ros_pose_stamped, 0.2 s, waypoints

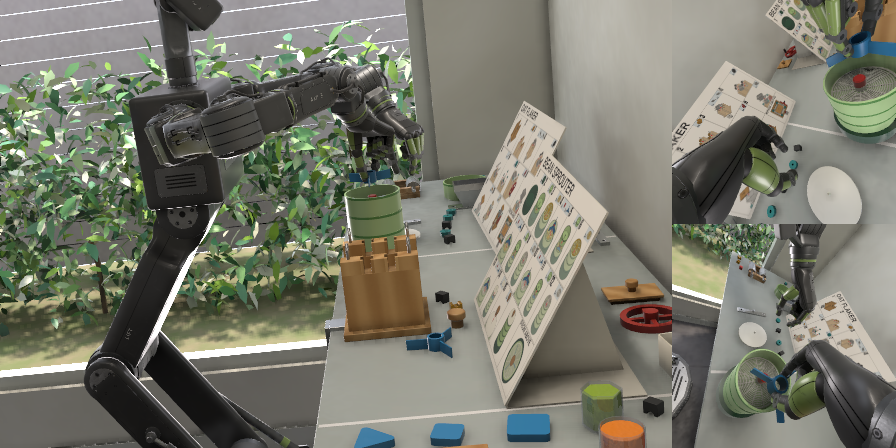R 411 -145 216, -1 0 -100, 51 86 0, 13, tips 15 26 124, 15 63 126, 7 45 63, -10 43 56, -22 42 51. L 479 48 174, -1 0 -100, -75 66 1, 17, tips 15 -24 124, 15 -69 126, 7 -44 73, -10 -40 66, -21 -39 59. Base. Camera 487 -1898 583, -9 96 -26, 99 6 -13
right_pose: {position: {x: 0.4108, y: -0.1445, z: 0.2155}, orientation: {x: -0.263, y: -0.965, z: 0.000, w: 0.003}}
right_gripper: {position: 0.0130}
right_thumb: {thumb_x: 0.0153, thumb_y: 0.0261, thumb_z: 0.1244}
right_index: {index_x: 0.0151, index_y: 0.0632, index_z: 0.1256}
right_middle: {middle_x: 0.0068, middle_y: 0.0449, middle_z: 0.0625}
right_ring: {ring_x: -0.0100, ring_y: 0.0431, ring_z: 0.0561}
right_little: {little_x: -0.0218, little_y: 0.0415, little_z: 0.0511}
left_pose: {position: {x: 0.4788, y: 0.0476, z: 0.1738}, orientation: {x: 0.415, y: -0.910, z: -0.002, w: 0.006}}
left_gripper: {position: 0.0168}
left_thumb: {thumb_x: 0.0148, thumb_y: -0.0244, thumb_z: 0.1242}
left_index: {index_x: 0.0155, index_y: -0.0689, index_z: 0.1258}
left_middle: {middle_x: 0.0067, middle_y: -0.0435, middle_z: 0.0735}
left_ring: {ring_x: -0.0095, ring_y: -0.0403, ring_z: 0.0657}
left_little: {little_x: -0.0214, little_y: -0.0388, little_z: 0.0594}
base: {forward: 0.0000, left: 0.0000, turn_left: 0.000}

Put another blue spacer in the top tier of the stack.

right_pose: {position: {x: 0.4128, y: -0.1240, z: 0.2075}, orientation: {x: -0.263, y: -0.965, z: -0.003, w: 0.002}}
right_gripper: {position: 0.0000}
right_thumb: {thumb_x: 0.0166, thumb_y: 0.0392, thumb_z: 0.1213}
right_index: {index_x: 0.0171, index_y: 0.0502, index_z: 0.1215}
right_middle: {middle_x: 0.0067, middle_y: 0.0450, middle_z: 0.0625}
right_ring: {ring_x: -0.0103, ring_y: 0.0426, ring_z: 0.0557}
right_little: {little_x: -0.0214, little_y: 0.0415, little_z: 0.0511}
left_pose: {position: {x: 0.4996, y: 0.0981, z: 0.1627}, orientation: {x: 0.438, y: -0.899, z: -0.002, w: 0.007}}
left_gripper: {position: 0.0165}
left_thumb: {thumb_x: 0.0146, thumb_y: -0.0245, thumb_z: 0.1242}
left_index: {index_x: 0.0150, index_y: -0.0694, index_z: 0.1251}
left_middle: {middle_x: 0.0066, middle_y: -0.0433, middle_z: 0.0736}
left_ring: {ring_x: -0.0096, ring_y: -0.0406, ring_z: 0.0657}
left_little: {little_x: -0.0212, little_y: -0.0387, little_z: 0.0595}
